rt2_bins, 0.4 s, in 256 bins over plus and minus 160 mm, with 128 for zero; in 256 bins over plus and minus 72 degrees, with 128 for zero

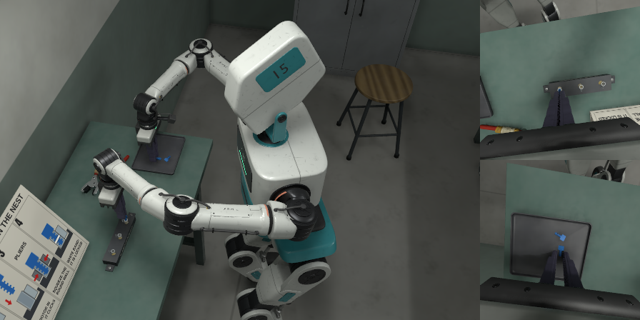R 414 -314 19, 0 0 -100, 37 93 0, 16. L 536 -37 66, 0 0 -100, 38 93 0, 2. Base. Camera 372 963 1403, -14 -65 -75, -98 20 2

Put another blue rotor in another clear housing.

0 128 128 127 128 128 128 255 128 128 126 128 128 128 255 128 128 128
